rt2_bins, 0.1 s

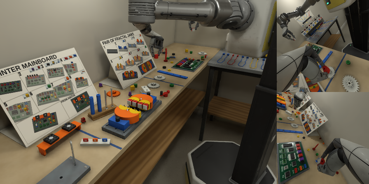R 594 -268 253, 0 0 -100, 58 82 0, 11, tips 15 31 134, 17 68 135, 7 49 68, -11 46 61. L 459 273 184, 0 0 -100, 17 99 0, 10, tips 15 -32 134, 16 -68 135, 7 -49 69, -11 -46 61. Base. Camera -365 1136 533, 67 -59 -45, -66 -75 0

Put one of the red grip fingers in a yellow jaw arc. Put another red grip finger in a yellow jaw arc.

0 128 128 128 128 128 128 255 128 128 128 128 128 128 128 128 128 128 128 128 128 128 128 128 128 128 255 128 128 128 128 128 128 128 128 128 128 128 128 122 149 131
